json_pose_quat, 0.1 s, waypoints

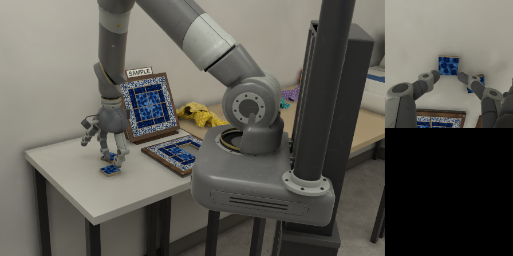R 479 -260 850, -1 0 -100, 79 -62 0, 36, tips 0 -31 176, 30 124 157, 0 29 178, -30 124 157. Base. Camera 52 917 1482, 14 -91 -39, -98 -17 6
{"arm": {"position": [0.479, -0.260, 0.850], "rotation": [0.000, 0.899, 0.438, -0.004], "gripper": 0.036, "thumb": [0.000, -0.031, 0.176], "index": [0.030, 0.124, 0.157], "middle": [0.000, 0.029, 0.178], "ring": [-0.030, 0.124, 0.157]}, "base": [0.000, 0.000, 0.000]}

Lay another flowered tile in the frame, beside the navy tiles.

{"arm": {"position": [0.484, -0.255, 0.842], "rotation": [-0.002, 0.904, 0.428, 0.000], "gripper": 0.037}, "base": [0.001, 0.000, 0.000]}
